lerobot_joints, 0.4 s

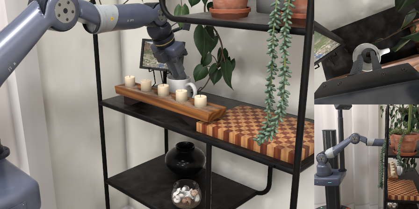R joints -93 64 28 -3 62 6, 34 748 105, 3 44 -90, 100 -4 1, 24. Torso joints 406. Camera 945 -189 438, -70 64 -32, 68 73 -3
{"j1.pos": -92.8, "j2.pos": 63.8, "j3.pos": 28.3, "j4.pos": -3.1, "j5.pos": 61.6, "j6.pos": 5.5, "grip.pos": 22, "t1.pos": 406.5}

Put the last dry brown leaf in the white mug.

{"j1.pos": -93.3, "j2.pos": 45.7, "j3.pos": 55.6, "j4.pos": -4.7, "j5.pos": 48.0, "j6.pos": 7.4, "grip.pos": 58, "t1.pos": 406.4}
